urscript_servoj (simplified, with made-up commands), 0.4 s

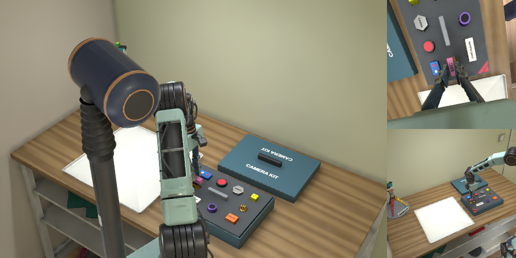R joints -58 47 -11 84 0 54 126, 405 400 111, 5 -15 -99, -97 -24 -1, 17. Torso joints 396. Base. Camera -465 -635 1307, 52 62 -59, 76 -65 -1
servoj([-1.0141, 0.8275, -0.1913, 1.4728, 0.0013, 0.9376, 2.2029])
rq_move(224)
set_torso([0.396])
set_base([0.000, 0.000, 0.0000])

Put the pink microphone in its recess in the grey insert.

servoj([-1.0122, 0.8534, -0.1841, 1.4870, 0.0153, 0.8963, 2.2082])
rq_move(239)
